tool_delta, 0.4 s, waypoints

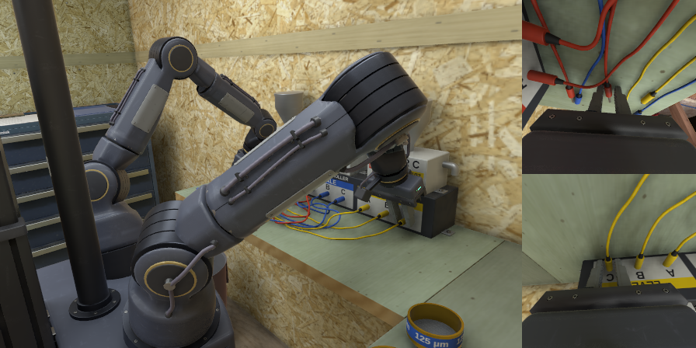R 303 363 781, 34 90 26, -61 0 79, 22. L -79 384 1128, -33 91 26, -61 0 -79, 20. Base. Camera 1180, -1 30 96, 100 5 0

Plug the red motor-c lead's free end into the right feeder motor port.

L500501501500500500480 B500500500
